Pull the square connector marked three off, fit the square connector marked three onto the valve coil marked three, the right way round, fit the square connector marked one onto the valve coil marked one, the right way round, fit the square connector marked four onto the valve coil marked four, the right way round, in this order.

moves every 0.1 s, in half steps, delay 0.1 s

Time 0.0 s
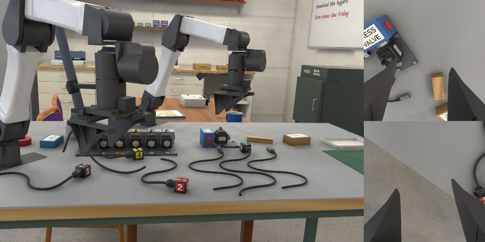C513 R460556417498600502555500584075 L540558542497600502555500584075

hold
L491500491500502500500
L477502479500504500493
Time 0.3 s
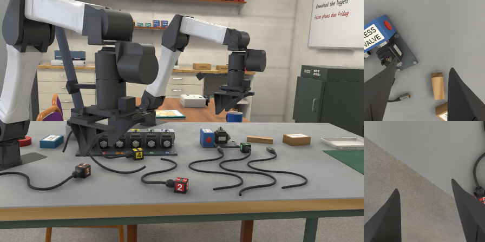C513 R460556417498600502555500584075 L540558542497600501555500583075

L459504463500518500500
L441504446499538498493
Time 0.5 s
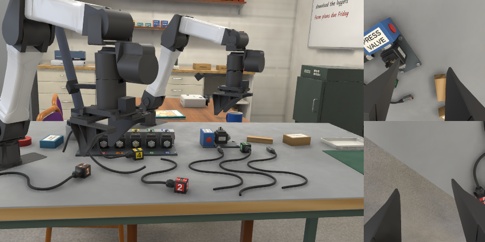C513 R460556418498600502555500584075 L538558539497600502557501582068

L432506438499556498500
L432506438499566498491
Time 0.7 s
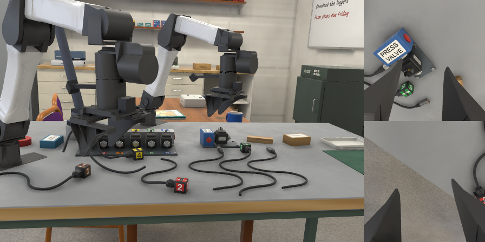C513 R460556418498600502555500584075 L531559533497600502569501572061

L435506441499570498500
L436504443499570498493
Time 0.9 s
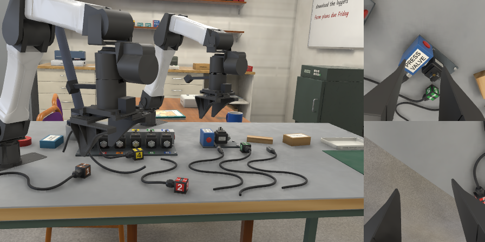C513 R460556417498600502555500584075 L525560527498600502584501554052

L434504444499570498500
L433504442499572498495
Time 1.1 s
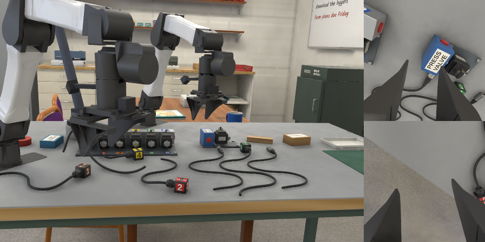C513 R460556417498600502555500584075 L519560521499600501595501532045

L434506444500572497500
L435508441502572499500
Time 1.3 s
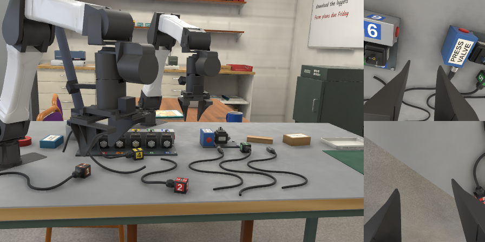C513 R460556418498600502555500584075 L512561516499600501600501508040

L435508438502572499500
L436508435502572499500
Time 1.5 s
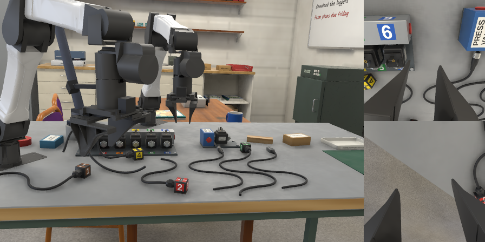C513 R460556418498600502555500584075 L505561510500600501599500483040

L434508437502574499500
L435508438502572499500
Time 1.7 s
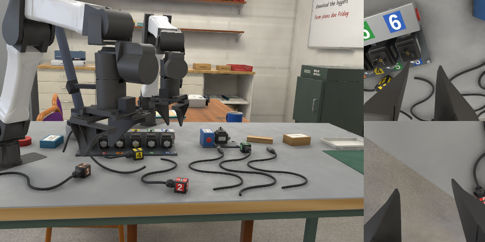C513 R460556418498600502555500584075 L499562504501600501591500459040

L435506438503572498500
L438506439503572498500
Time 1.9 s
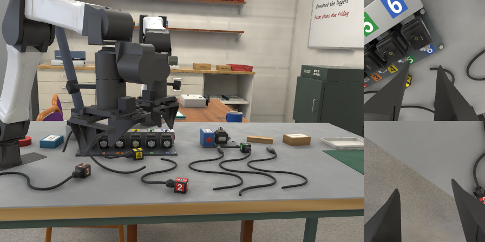C513 R460556417498600502555500584075 L492563498501600501578500438040

L438512439502566499500
L432520438502558499500
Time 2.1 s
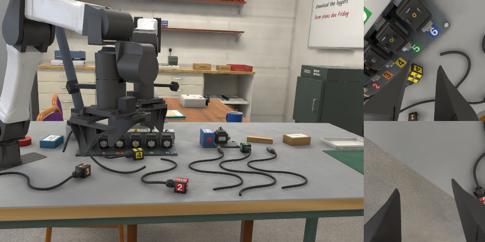C513 R460556418498600502555500584075 L486563491502600502561500420040

L442530448502540499500
L460536465502522499500
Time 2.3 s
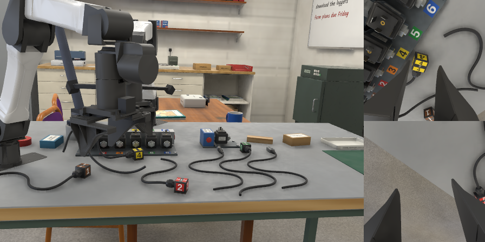C513 R460556417498600502555500584075 L480565485503600501545500411040

L478530484
hold
